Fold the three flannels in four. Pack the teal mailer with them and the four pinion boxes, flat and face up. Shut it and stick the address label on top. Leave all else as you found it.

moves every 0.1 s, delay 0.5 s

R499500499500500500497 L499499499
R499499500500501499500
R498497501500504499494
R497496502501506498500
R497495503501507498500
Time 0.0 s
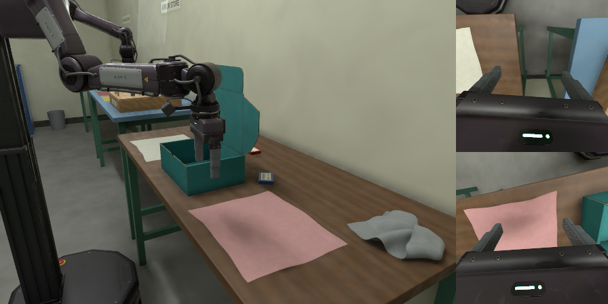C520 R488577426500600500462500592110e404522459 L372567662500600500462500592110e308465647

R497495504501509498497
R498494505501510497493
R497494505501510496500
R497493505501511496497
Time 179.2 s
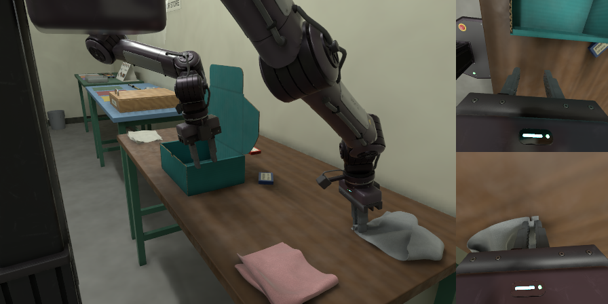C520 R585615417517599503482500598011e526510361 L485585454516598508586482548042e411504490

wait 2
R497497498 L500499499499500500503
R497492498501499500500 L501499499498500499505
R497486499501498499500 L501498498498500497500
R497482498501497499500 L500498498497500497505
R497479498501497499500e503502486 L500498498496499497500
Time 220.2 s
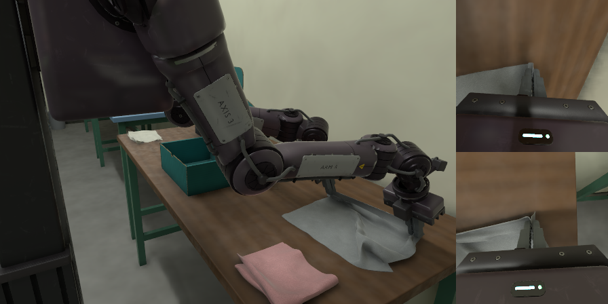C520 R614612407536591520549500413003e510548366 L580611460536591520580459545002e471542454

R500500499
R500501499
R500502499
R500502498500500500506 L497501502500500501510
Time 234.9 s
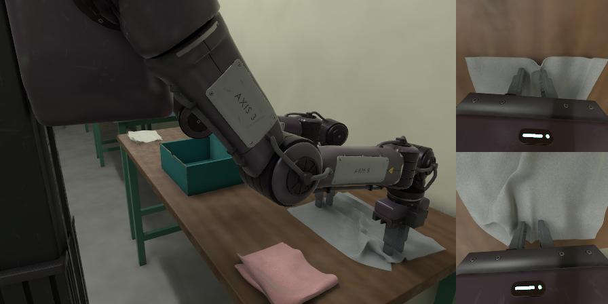C520 R594615395500600499592501539022e519544348 L571615449500600500592500539022e482547436

R499503500501500499494 L499502500500500500495
hold
hold
R499503499500500500497 L498502500500500500496
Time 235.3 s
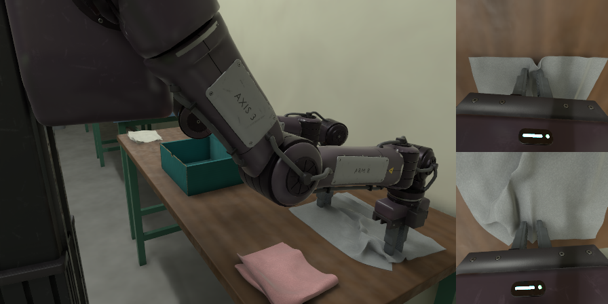C520 R594615395500600499592501539016e519544348 L571615449500600500592500539016e482547436

hold
L499502500
R499503499500500500495 L499502500500500500495
hold
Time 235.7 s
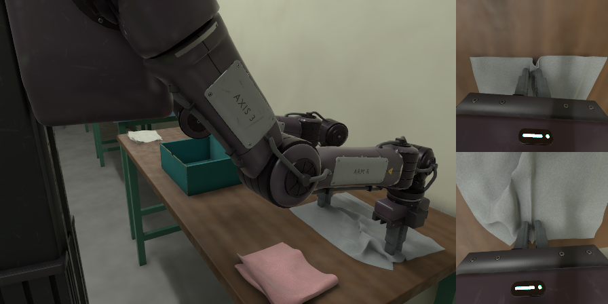C520 R594615395500600500592500539010e518544348 L571615449500600500592500539011e482547436

hold
hold
hold
hold
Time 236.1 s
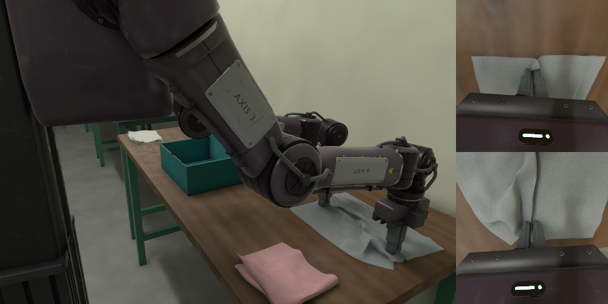C520 R594615395500600500592500539005e518544348 L571615449500600500592500539005e482547436

R499497500501499499500 L498496500
R500490500501499498500 L498490501501499499500
R501483500502499497500 L498483501502499497500
R500478501502499497500 L497478500502499497500
R500476501502499497500 L498475501502499497500
R501476501502499497500 L498476502502499497500
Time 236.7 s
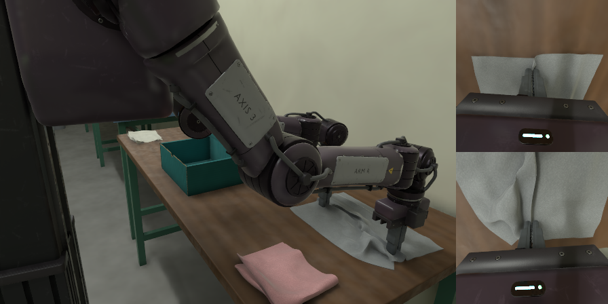C520 R594615395500600500592500539002e519544348 L571615449500600500592500539002e482547436

R502477502502499496500 L499478502502499497500
R501478502501499496500 L499479502502498497500
R501480501501498497500 L498480502501498496500
R501481502502498496500 L497481502501498496500
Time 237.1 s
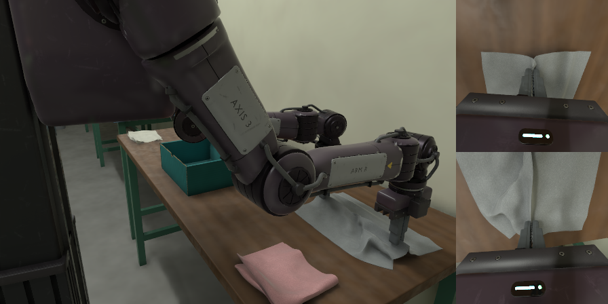C520 R595607395504600502591495541002e516547346 L571607449504600502591495540002e478549436

R501482503502498496500 L497482502502498496500
R501482503502498496500 L497482502503498496500
R501483503502498495500 L497483502502498496500
R500484503502498495500 L497483502502498496500
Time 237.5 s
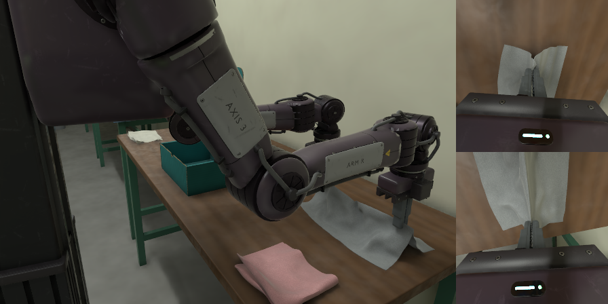C520 R596598396510599505590489542002e514548346 L571598450509599505590489542002e475550437

R501485503502498496500 L496485502502498496500
R501486503502498497500 L496487502502498496500
R500488503502499497500 L498489501501499497500
R500491502501499497500 L498491501501499498500
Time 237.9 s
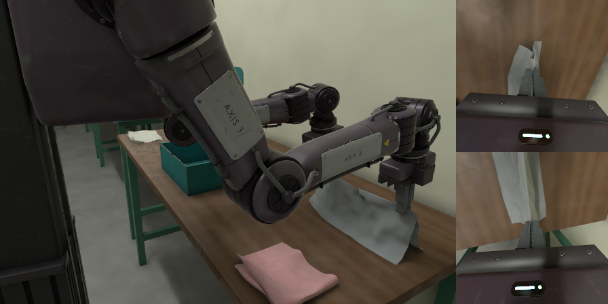C520 R597590398516598508588482544002e512549345 L570590451515598509588482544002e472552439

R500495500 L498494501501499498500
L499498500
hold
R499499500
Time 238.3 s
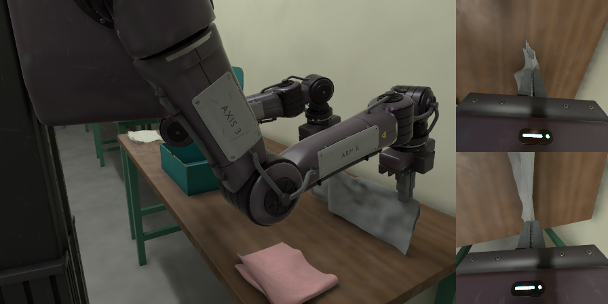C520 R598584399521597512585476546002e511549345 L568584452521597512585476546002e469553441

hold
hold
R499499499 L499499499
hold
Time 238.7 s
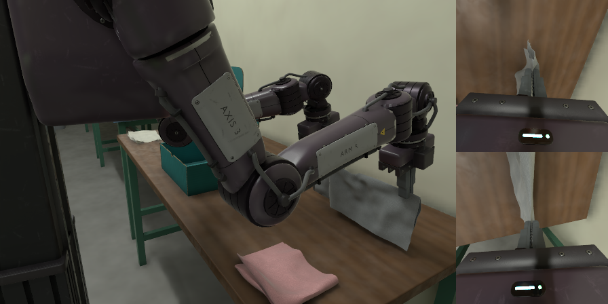C520 R598582400523597512585474547002e511550344 L568582452523597513584474547002e468553442

hold
hold
hold
R499499499
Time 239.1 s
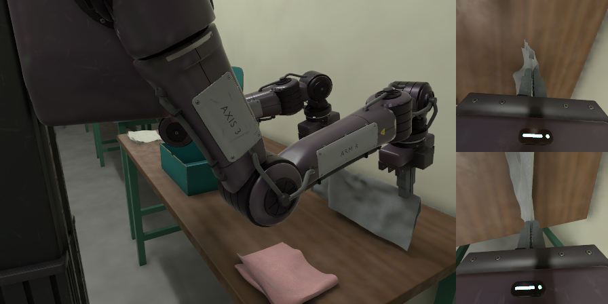C520 R598582400523597512585474547002e511550345 L568582452523597513584474547002e468553442

hold
L499499499
hold
hold
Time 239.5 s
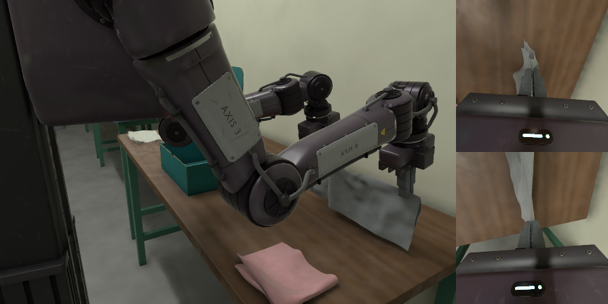C520 R598582400523597512585474547002e511550345 L568582452523597513584474547002e468553442

hold
hold
hold
hold
hold
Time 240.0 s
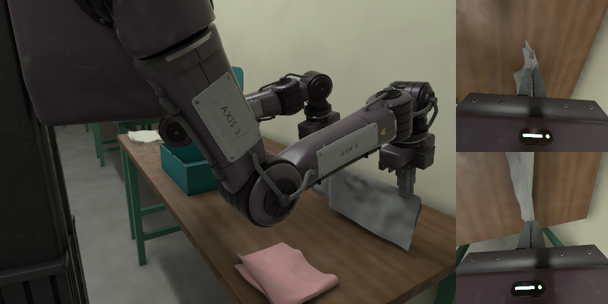C520 R598582399523597512585474547002e511550344 L568582452523597513584474547002e468553442

hold
R497503498501500499500 L497502499501500499500
R495506497502500498500 L495506497501500498500
R493509496502500497500 L493509496501500497500
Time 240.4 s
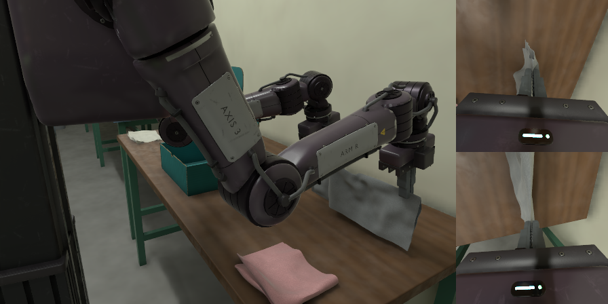C520 R598582399523597512585474547002e511550344 L568582452523597513584474547002e468553442

R493510496502500496500 L492510496502500496500
R492512495502500496500 L492512496503500496500
R491512495502500496500 L492512495502500496500
R490513495502500495500e490507485 L491513494502500496500
R489514494503500495500e489507482 L489514494503500495500
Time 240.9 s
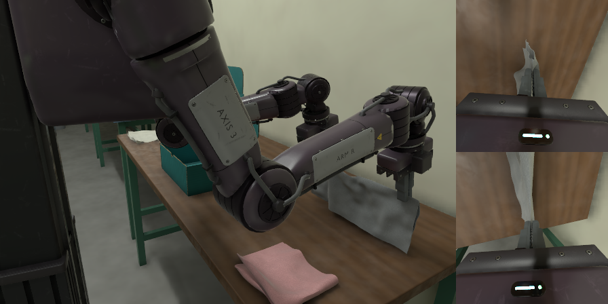C520 R597584399525596514584472546002e509551343 L567584451525596513584472547002e467554442

R488515493504500495500 L488515494503500494500
R487515493504500494500 L487515493503500494500e481502505
R487516493503500494500 L487516493504500494500
R487516492504500494500 L487516493504500494500
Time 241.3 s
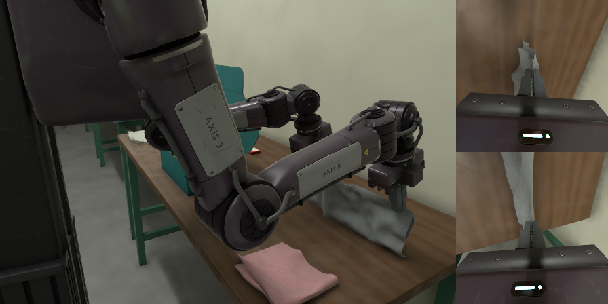C520 R593589397531594517582465545002e504554338 L564589449530594516582466546002e460556443

R487516492504500493500 L487516493504500494500
R487514493504499493500 L488514493504500493500
R488513493504499493500 L488513493504500493500
R488512494504500493500 L489512493504500492500
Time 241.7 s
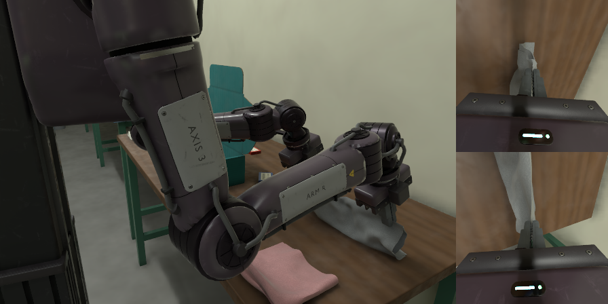C520 R588597394538590521579456543002e497557329 L559596446538590521579457544002e450558446

R488512493504500492500 L489512493504500492500
R488512493505500491500 L488512493504500492500
R488511493505500492500 L488510493505500492500
R489509494504500493500 L489509495505500493500
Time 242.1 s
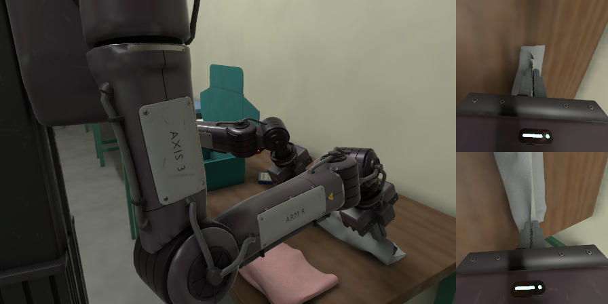C520 R583603391547584526574446541002e490559318 L553603444547584526574446541002e443557453

R492506496503500495500 L492507496503500495500
R494504496502501497510 L494504497502500497510
R496502498501501498506 L497501498501500498506
R498500499500500499511 L498500499500500499511
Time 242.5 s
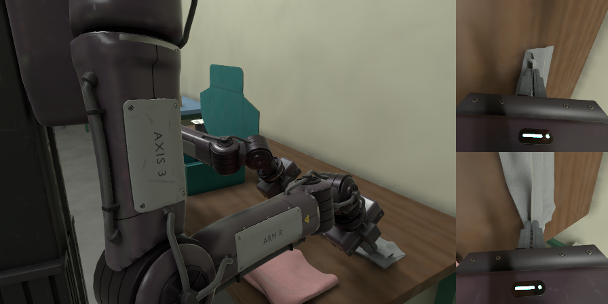C520 R578609388557576532566435537002e484558308 L549609441557576531567435537002e439555459

R499498500 L499499500500500500500
R499497500500500500518 L499497500500500500508
R498497500 L499496499
R498496499500500500512e503499497 L498496499500500500503
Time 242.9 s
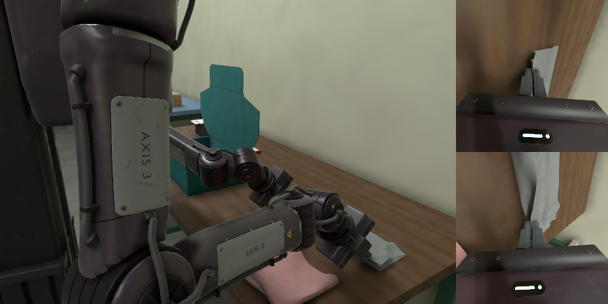C520 R575612386562571534562429534002e479556303 L545612439562571534562429534002e438554460

R497494498 L496494498500500501500
R495491497499500501503 L495491497499500502503
R493488496498500503500 L493488496499500502500e497500499
R492485495498500504504 L492485495498500503504e498500500
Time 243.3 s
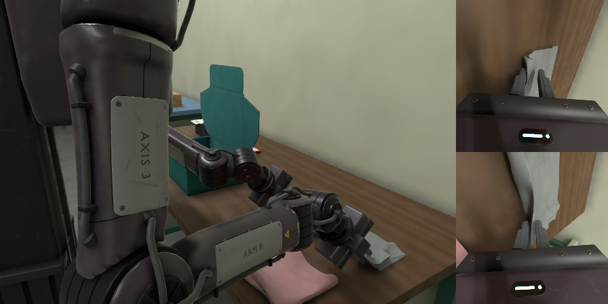C520 R574611386562571534562429534019e479556303 L545611439562571534562429534020e438554460

R492484496498500504500 L493484496498500504500
R495485497498500504503 L495484498498500505503
R499485499497500505500 L498486499497500505500
R501485500496500506503 L501486501496500506503
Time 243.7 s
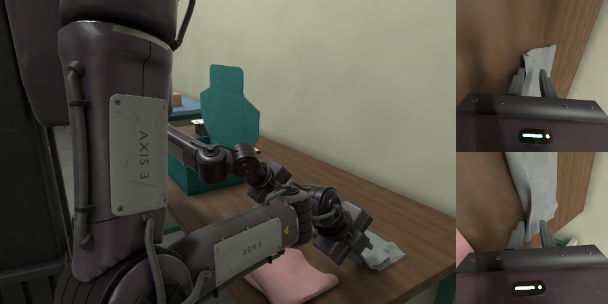C520 R573608385561572533563430535027e479556301 L544608438561572534563431535026e437554461

R504486502495500508500 L504486501495500508500
R507485503495500509504 L507485502495500509504
R510485503495500510500 L509485503495500510500
R510485502494500511503 L509485504494500510503
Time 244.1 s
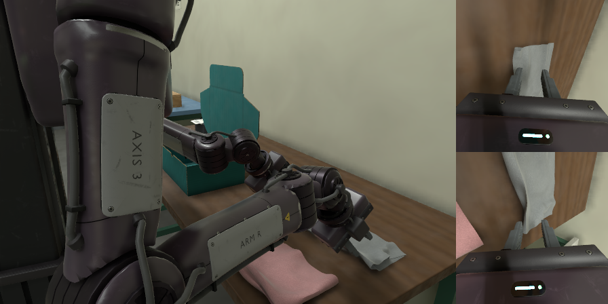C520 R570602384556577531567436537034e478555300 L541601437556577531568436537033e437553462

R510486503494500511500 L509486504494500510500
R511486503494500510503 L509487504494500510503
R510487503494500509500 L510487504494499510500
R509488503495500509504 L509488503495499509504
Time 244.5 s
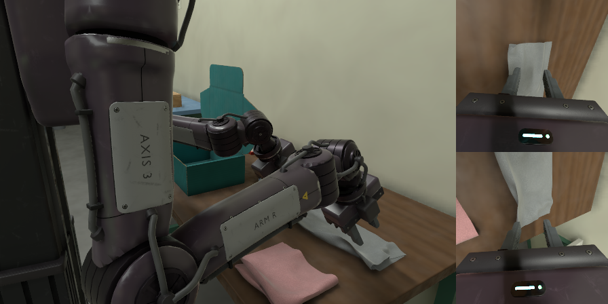C520 R573595385546585525575447541041e480558309 L544595438546585525575448541040e439554459

R507490502496500507500 L507490502496500507500
R505492501497500505500 L504492502497500505500
R502495500498500503500 L501495501499500503500
hold
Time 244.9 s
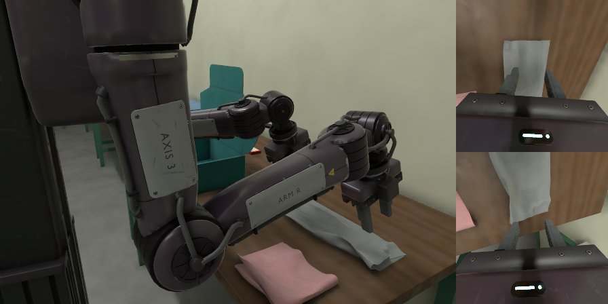C520 R578589386531593517582464545047e486559327 L549589440531593517582465545046e446557450

L499499499
hold
R499500499
R496500497 L501501498499497499500
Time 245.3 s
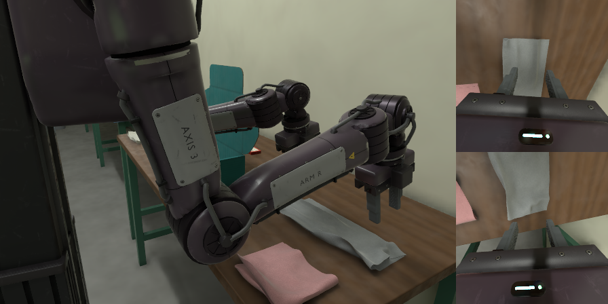C520 R582586387522597512585475547051e494557336 L552586441521597512585476547050e455557446

R494500494 L502503497498494499503
R492500490499500499500 L502504495498492499500
R491499488 L502504494498490499505
R489500487 L503504493498488498500
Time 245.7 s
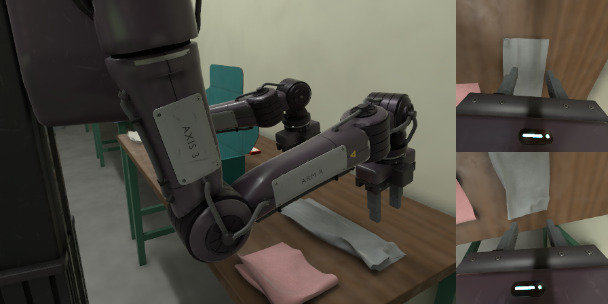C520 R581586387521597512585476547051e495557337 L552585441521597512585476547050e456556446

R489500486500500499503 L504505492498487498507
R488501484499500498500 L505506492497486498500
R486501483 L505507491496486498500
R486501483499500499500 L504507490496485498500
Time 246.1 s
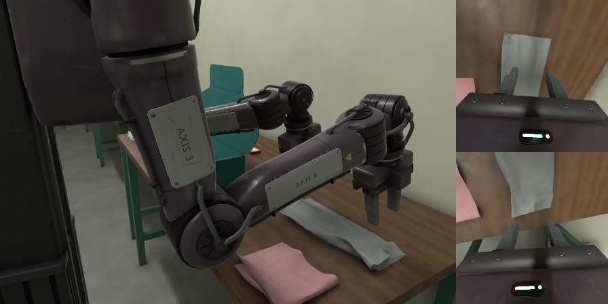C520 R579586384522597511585476547051e492558335 L553587439521597512579476556050e457556445

R486501484 L504507491497484498503
R485501484499500499500 L505507491497484498500
R484501484499500499500 L506507491497484498500
R485501485499500499500 L505508490496484498500
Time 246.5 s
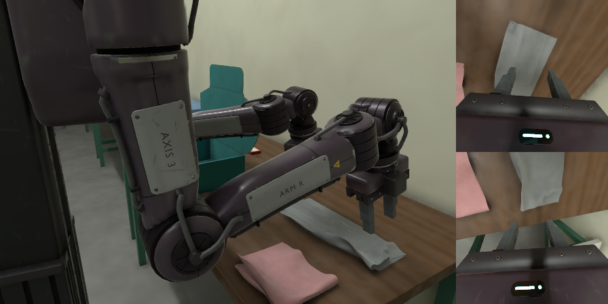C520 R574586377524597510584474548054e486559330 L555590436521597512565477572057e459556444

R486501487499500499500 L504507491497485498500
R491501492 L502504495498491499500
L501500499499497499503e497501498
R499499501 Le492502502
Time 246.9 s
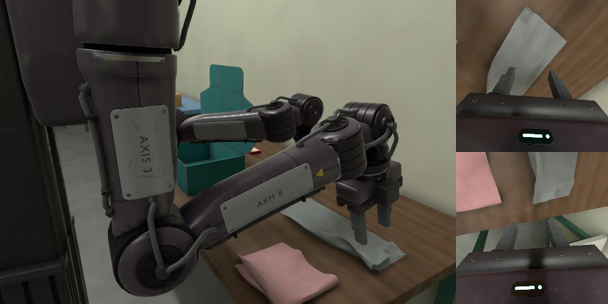C520 R568587370525596509584474548054e478560326 L558594432521597512545480587060e462556441

Re501500503
Le494502501
L499499500500500500503
L498500500500500500503
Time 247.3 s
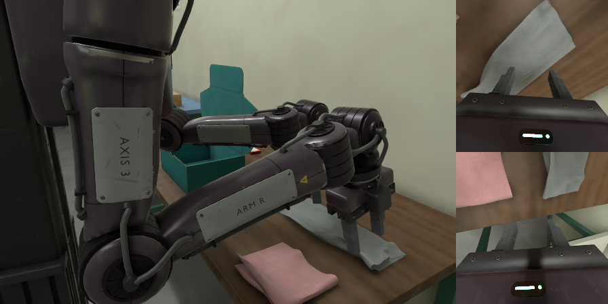C520 R563588366526596508583473548054e472559321 L560596428521597512529482594060e465555438

Le496501499
L499499500
hold
hold
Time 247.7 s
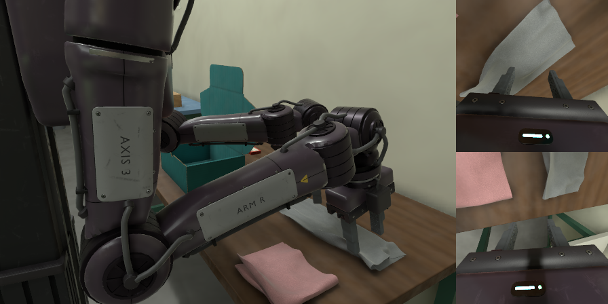C520 R563588366526596508583473548054e472559322 L560596429521597512528482594063e462556439

hold
hold
Le506498498
hold
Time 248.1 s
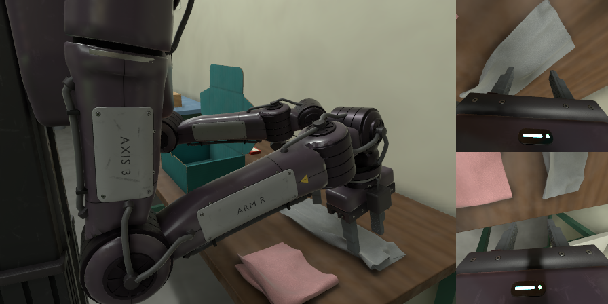C520 R563587366526596508583473548054e472559322 L560596429521597512528482594063e460556439

Le509498498
R497500499500500499500 L499500499500499500500
R493500495 L502503496499493499500e507496502
R487502492499500499500 L504506493498488499500e508495502
R484503491499500500500 L504507492496486500500e509495502
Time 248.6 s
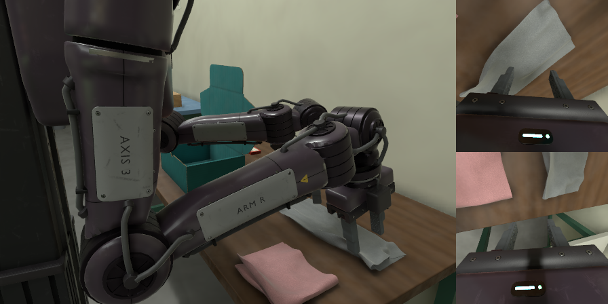C520 R563587366526596508583473548054e472559322 L560596429521597512528483594063e461556439

R483504492499500501500 L504508492495485501500e512495501
R483506494499500502500 L505508492495484501500e515495500
R482507495499500503500 L506508491495484501500e515494500
R481508495499501503500 L506508491495485501500e516493499
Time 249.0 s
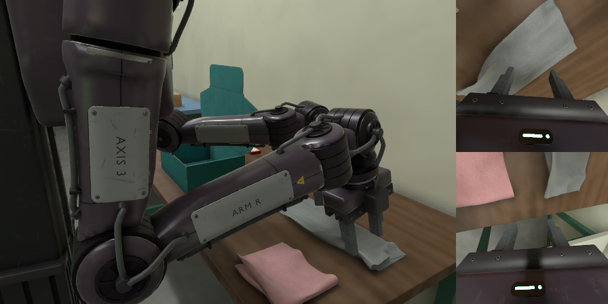C520 R561588364527596508583473548054e470559320 L561597428521597512521483596063e463556438

R481509496499501503500 L503511490493481502500e517493495
R482509496499500502500 L503512489493479502500
R483509496499500502500 L505509491495484502500
R484508497499500503500 L505507493496487501500
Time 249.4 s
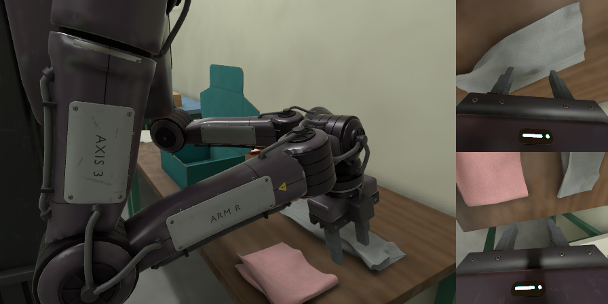C520 R554590361525597506584475549054e464558316 L563601424516598512499488599063e466555436

R486507498 L503508494496488501500
R488506499500500501500 L502508497497489501500
R490504499500500501500 L502508499498491501500
R494502499 L501508500498495502500
